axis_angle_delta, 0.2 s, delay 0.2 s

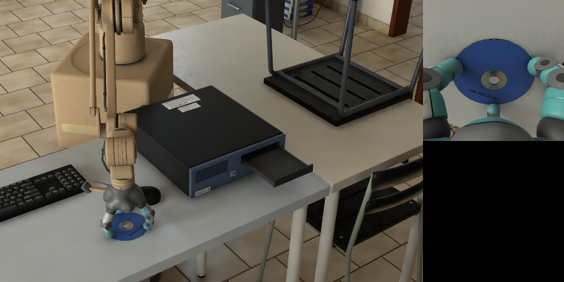R 224 -686 19, 1 1 -100, 50 87 1, 94, tips 0 -55 120, 51 30 120, -50 29 120. Camera 663 -2055 1150, -13 84 -53, 99 17 2

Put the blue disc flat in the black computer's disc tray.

position: 0.0 0.0 0.5; rotation: -0.39 -0.03 -0.92 0.1; gripper: 7.9; thumb: 0.0 1.0 -0.1; index: -1.5 -0.9 -0.2; middle: 1.5 -0.9 -0.2
